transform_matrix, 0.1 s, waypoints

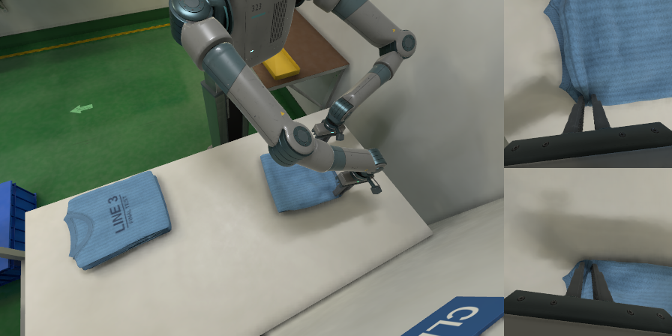R 635 32 21, -3 -6 -100, -42 -91 7, 18. L 419 129 21, -3 -6 -100, -42 -91 7, 18. Base. Camera 664 -541 921, -35 34 -87, 64 76 5
right matrix: 0.908 -0.419 -0.029 0.635 -0.420 -0.906 -0.062 0.032 0.000 0.068 -0.998 0.021; gripper: 0.018
left matrix: 0.908 -0.417 -0.033 0.419 -0.418 -0.906 -0.064 0.129 -0.003 0.072 -0.997 0.021; gripper: 0.018
base: 0.000 0.000 0.000

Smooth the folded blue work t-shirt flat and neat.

right matrix: 0.907 -0.419 -0.032 0.634 -0.420 -0.905 -0.067 0.026 -0.001 0.074 -0.997 0.018; gripper: 0.005
left matrix: 0.908 -0.416 -0.040 0.416 -0.418 -0.906 -0.067 0.126 -0.008 0.078 -0.997 0.018; gripper: 0.005
